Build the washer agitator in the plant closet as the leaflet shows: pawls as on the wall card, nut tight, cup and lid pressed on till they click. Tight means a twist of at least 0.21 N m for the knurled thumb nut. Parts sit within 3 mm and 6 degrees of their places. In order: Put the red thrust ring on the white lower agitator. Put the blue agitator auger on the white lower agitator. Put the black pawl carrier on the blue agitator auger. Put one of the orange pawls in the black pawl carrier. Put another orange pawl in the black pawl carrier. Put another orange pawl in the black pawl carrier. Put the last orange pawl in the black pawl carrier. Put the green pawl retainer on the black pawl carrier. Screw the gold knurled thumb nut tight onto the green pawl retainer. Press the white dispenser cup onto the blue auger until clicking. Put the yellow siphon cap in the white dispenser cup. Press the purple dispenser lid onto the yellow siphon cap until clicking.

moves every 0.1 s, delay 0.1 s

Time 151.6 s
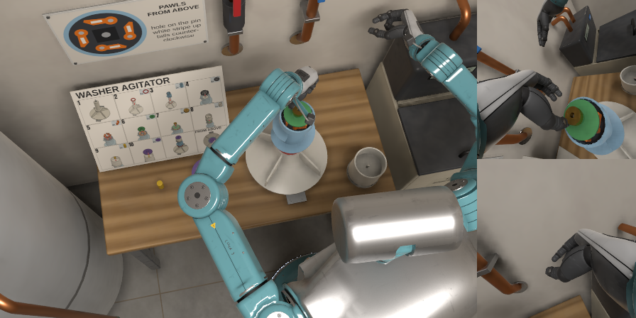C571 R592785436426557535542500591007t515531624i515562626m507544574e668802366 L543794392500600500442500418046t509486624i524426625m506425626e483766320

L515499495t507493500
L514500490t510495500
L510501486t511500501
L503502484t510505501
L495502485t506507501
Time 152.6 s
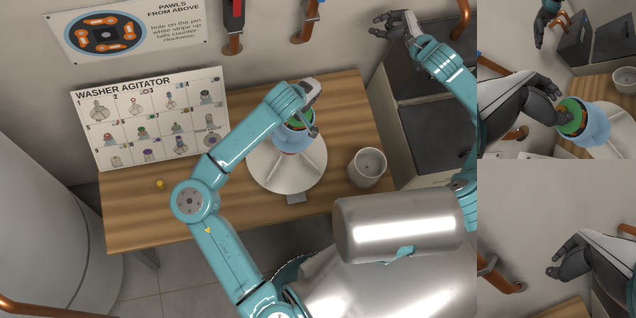C571 R592785436426557535542500591007t515531624i515562626m507544574e668802366 L543794384500600501442500418043t521484625i524426625m506425626e479766317

L494500513t493499499
L500500515t495497499
L506500514t497495499
L511500511t500493500
L514500506t502492500
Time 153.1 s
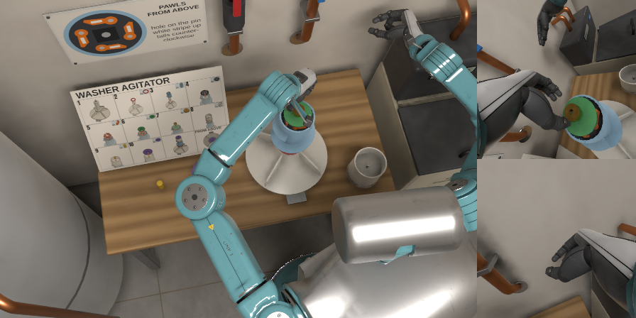C571 R592785436426557535542500591007t515531624i515562626m507544574e668802366 L542794391500600500442500418046t511487624i524426625m506425626e481766319

L515500501t505492500
L515500495t507493500
L514500490t509495500
L510500486t510500501e495497497
L503501484t509505501
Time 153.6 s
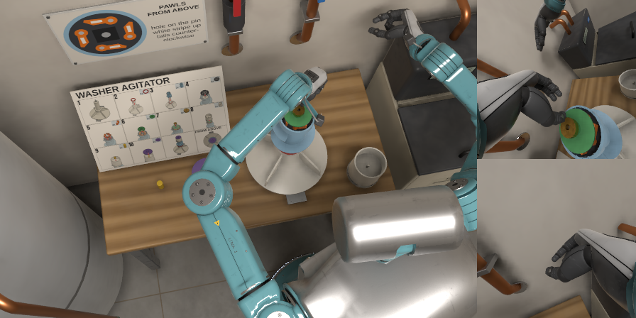C571 R592785436426557535542500591007t515531624i515562626m507544574e668802366 L548794390500600500442500419032t512473623i524426625m506425626e485765321

L495502485t506508501
L489502487t503509501
L485501491t499511501
L483498496t496511501
L486498500t494509501
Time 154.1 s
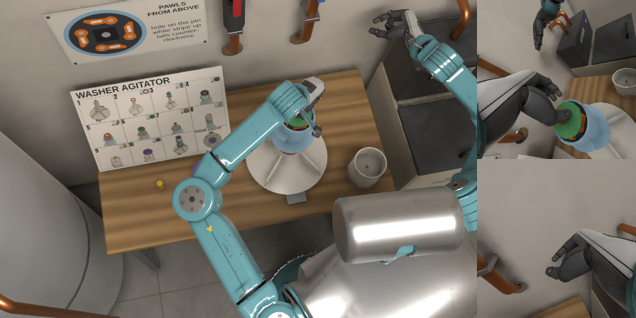C571 R592785436426557535542500591007t515531624i515562626m507544574e668802366 L545794384500600501442500418038t523479624i524426625m506425626e480765318

L492499501t492505501
Lt493501500
Lt496497500
Lt499495500
L500500499t501495500
L497503496
